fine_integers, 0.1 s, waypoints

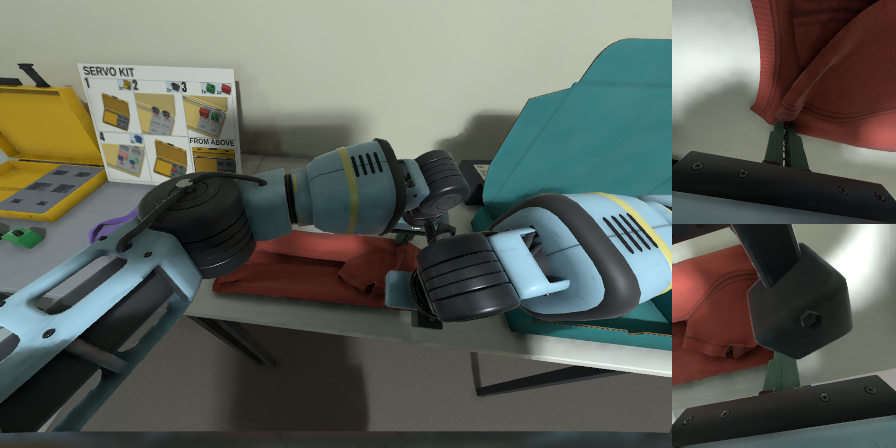R 393 -131 26, 28 -4 -96, -13 -99 0, 0. L 543 -151 18, 25 -3 -97, 12 99 0, 4. Base. Head 0 49. Camera 230 0 425, 66 0 -75, 0 -100 0
39333,-13150,2648,30800,-2008,4423,0,54310,-15083,1803,1750,28815,-173,403,0,0,0,-4,8500

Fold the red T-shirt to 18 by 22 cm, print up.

39443,-13050,3251,30853,-1969,4344,1800,54316,-14991,1416,1713,28922,-88,374,-1,-2,-1,-114,8504
